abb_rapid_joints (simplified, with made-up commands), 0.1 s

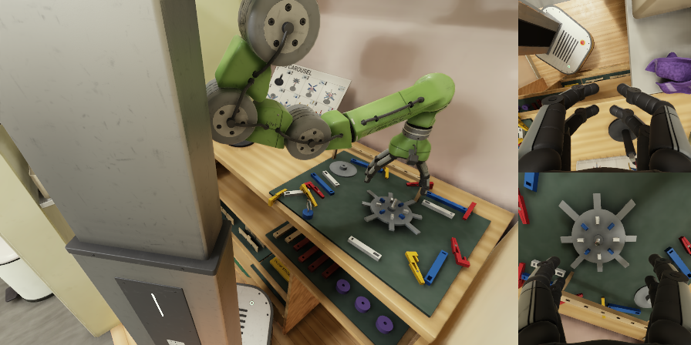R joints 68 -33 89 52 129 137 -18, 225 -539 110, 1 0 -100, 20 98 1, 126, tips 18 -73 147, 18 72 147, -18 72 147, -18 -72 147. L joints -10 -51 88 83 106 165 -30, 362 144 159, 2 -2 -100, 82 57 1, 25, tips 18 25 145, 18 -16 143, -18 -16 143, -18 16 143. Torso joints 743. Base. Camera -394 -249 558, 79 13 -60, 16 -99 0
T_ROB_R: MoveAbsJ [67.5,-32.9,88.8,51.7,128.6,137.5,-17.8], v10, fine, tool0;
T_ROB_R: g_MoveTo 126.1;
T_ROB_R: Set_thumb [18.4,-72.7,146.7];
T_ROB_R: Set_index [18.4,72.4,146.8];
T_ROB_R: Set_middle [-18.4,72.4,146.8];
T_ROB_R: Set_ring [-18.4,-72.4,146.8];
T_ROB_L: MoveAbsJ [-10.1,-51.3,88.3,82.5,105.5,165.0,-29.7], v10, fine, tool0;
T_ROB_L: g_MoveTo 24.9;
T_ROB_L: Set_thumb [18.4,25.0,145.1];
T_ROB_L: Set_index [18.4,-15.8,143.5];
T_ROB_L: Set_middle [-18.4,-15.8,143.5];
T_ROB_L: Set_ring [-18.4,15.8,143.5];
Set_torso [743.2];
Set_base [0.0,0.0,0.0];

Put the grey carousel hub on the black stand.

T_ROB_R: MoveAbsJ [71.9,-34.4,84.9,54.7,131.5,132.6,-18.2], v300, fine, tool0;
T_ROB_R: Set_index [18.4,72.5,146.7];
T_ROB_R: Set_middle [-18.4,72.5,146.7];
T_ROB_R: Set_ring [-18.4,-72.5,146.8];
T_ROB_L: MoveAbsJ [-10.1,-49.7,84.3,86.3,105.8,165.2,-17.1], v200, fine, tool0;
T_ROB_L: g_MoveTo 17.1;
T_ROB_L: Set_thumb [18.4,22.6,144.9];
T_ROB_L: Set_index [18.4,-17.7,144.4];
T_ROB_L: Set_middle [-18.4,-17.7,144.4];
T_ROB_L: Set_ring [-18.4,17.7,144.4];
Set_base [-0.1,0.2,0.0];
